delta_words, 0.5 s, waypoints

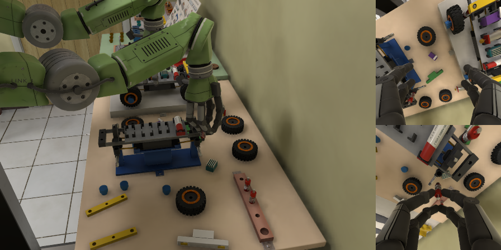R 52 495 683, 13 98 -12, 68 -1 73, 9, tips 19 -12 146, 18 12 146, -18 5 145, -18 -5 145. L -102 459 937, 0 100 0, 27 0 96, 100, tips 18 58 147, 18 -58 147, -18 -58 147, -18 58 147. Base. Camera 670, 0 58 81, 100 0 0

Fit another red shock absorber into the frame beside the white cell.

R left 14 down 6 away 19 cw 1 tipleft 1 close 9t500508497i500489496m500492496r500508497 L right 0 open 1t500500500i500500500m500500500r500500500 B500500500
